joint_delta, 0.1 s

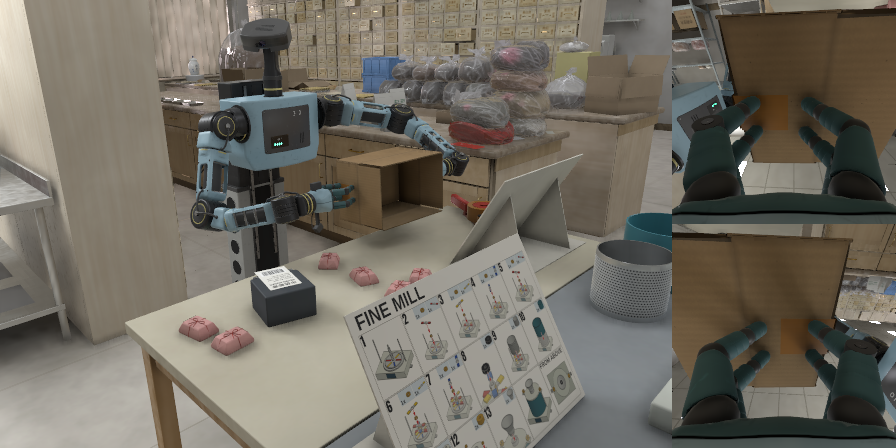R joints 9 22 -10 103 -71 75 13, 439 -50 970, 3 100 0, -100 3 -8, 42, tips 19 -25 131, 19 33 132, -19 33 132, -19 -24 130. L joints 73 66 -99 73 1 87 -31, 456 246 971, -9 -100 -1, 99 -9 8, 42, tips 19 25 131, 19 -33 133, -19 -33 132, -19 25 131. Torso joints 665. Base. Camera 1529 -1102 1396, -69 64 -33, 69 73 -3

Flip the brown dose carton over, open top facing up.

R569482476415478577281497t500500500i500496499m500496500r500500500 L489423523392440568309498t500500500i500504498m500503499r500498500 B500500500
